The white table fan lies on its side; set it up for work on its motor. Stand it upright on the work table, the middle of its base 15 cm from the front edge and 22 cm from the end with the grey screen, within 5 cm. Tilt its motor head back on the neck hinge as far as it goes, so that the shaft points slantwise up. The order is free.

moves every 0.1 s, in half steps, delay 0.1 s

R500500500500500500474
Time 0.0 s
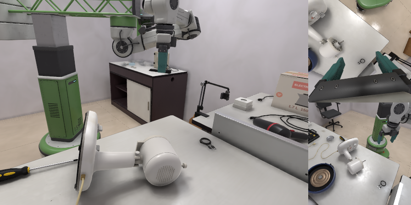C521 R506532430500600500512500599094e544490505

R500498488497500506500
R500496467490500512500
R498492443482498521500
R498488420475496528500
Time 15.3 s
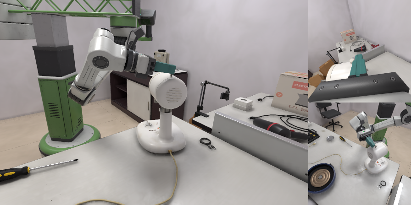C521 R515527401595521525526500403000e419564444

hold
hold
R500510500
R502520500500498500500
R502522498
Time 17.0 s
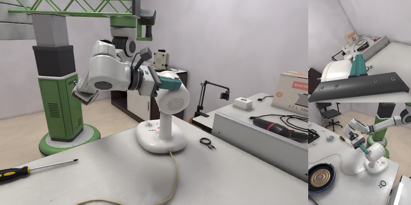C521 R518537390593518533526531409000e425561439

R504520491511498508500
R504518491511498508500
R503516492509498506500
R503516494505500505500
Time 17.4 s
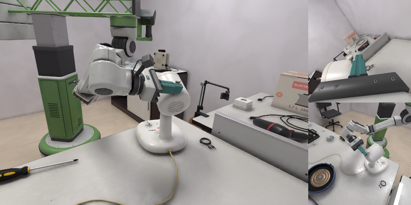C521 R519539388592518534525540412000e427560438

hold
hold
R503506496
R503498494
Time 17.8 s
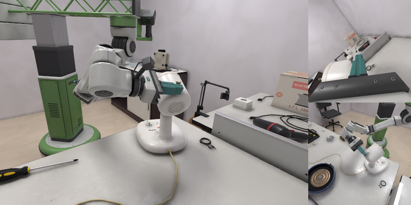C521 R519539387592517535525543413000e427559437

R502490490
R498478489498500502540
R488464488496500499540e492468486
R476456487494500499540
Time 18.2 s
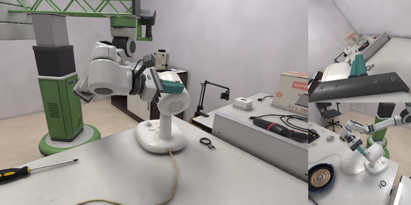C521 R519537385592519535524543413000e428557436

R459458491488500498540
R446462496483500495540
R439464499479500494540
R441464501479500494540
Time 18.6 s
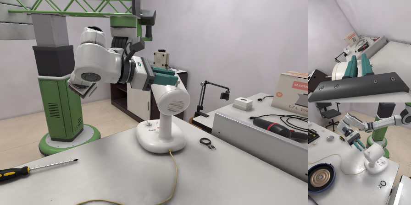C521 R512529383592519533525535410022e424551435

R443466502479500494540
R445468502481500494540
R453472502485498495540
R465478500489498496536
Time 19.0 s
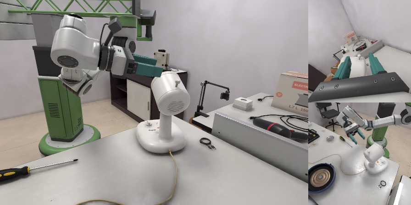C521 R499521383593520530526520405058e418550437

R482488499
R494496501498500500500
hold
hold
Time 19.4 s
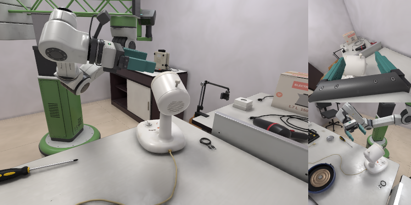C521 R494518383593520529527514405093e416549437

hold
hold
hold
hold
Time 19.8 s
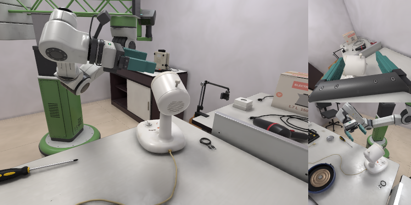C521 R494518383593520529527514405094e416549437

hold
hold
hold
hold
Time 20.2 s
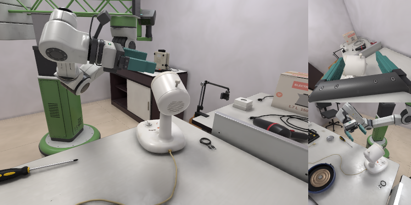C521 R494518383593520529527514405094e416549437

done
